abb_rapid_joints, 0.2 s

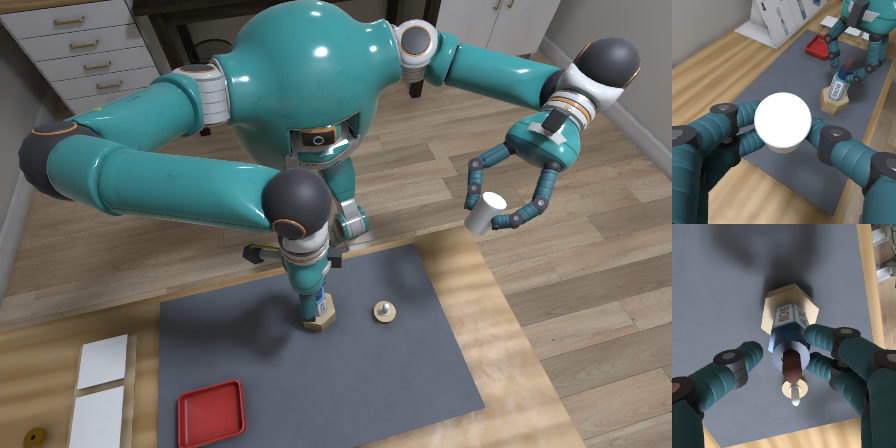R joints 138 65 -88 95 -67 92 81, 527 -152 970, 1 0 -100, -92 38 -1, 29, tips 0 -24 145, 12 23 147, -12 23 147. L joints 91 69 -18 106 -76 70 -97, 551 102 1097, 35 -79 -51, -92 -40 0, 25, tips 0 22 145, 12 -21 146, -12 -20 146. Torso joints 347. Base. Camera 744 -187 1496, -52 18 -84, 35 94 -1
T_ROB_R: MoveAbsJ [138.3,65.4,-88.3,94.8,-67.5,92.2,80.9], vmax, fine, tool0;
T_ROB_R: g_MoveTo 29.3;
T_ROB_R: Set_thumb [0.0,-23.9,145.2];
T_ROB_R: Set_index [11.5,22.5,146.7];
T_ROB_R: Set_middle [-11.5,22.6,146.8];
T_ROB_L: MoveAbsJ [90.8,69.0,-18.0,106.3,-76.1,70.2,-97.3], vmax, fine, tool0;
T_ROB_L: g_MoveTo 25.0;
T_ROB_L: Set_thumb [0.0,21.6,144.8];
T_ROB_L: Set_index [11.5,-20.5,146.1];
T_ROB_L: Set_middle [-11.5,-20.5,146.1];
Set_torso [347.2];
Set_base [0.0,0.0,0.0];

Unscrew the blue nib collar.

T_ROB_R: MoveAbsJ [139.7,65.7,-90.4,95.1,-66.7,91.0,107.4], vmax, fine, tool0;
T_ROB_R: Set_thumb [0.0,-23.6,145.2];
T_ROB_R: Set_index [11.5,22.3,146.8];
T_ROB_R: Set_middle [-11.5,22.3,146.7];
T_ROB_L: MoveAbsJ [90.7,69.0,-18.0,106.3,-76.1,70.2,-97.3], vmax, fine, tool0;
T_ROB_L: g_MoveTo 10.0;
T_ROB_L: Set_thumb [0.0,-3.2,134.1];
T_ROB_L: Set_index [11.5,-1.1,139.0];
T_ROB_L: Set_middle [-11.5,-1.6,139.2];
Set_base [-0.1,0.0,0.0];
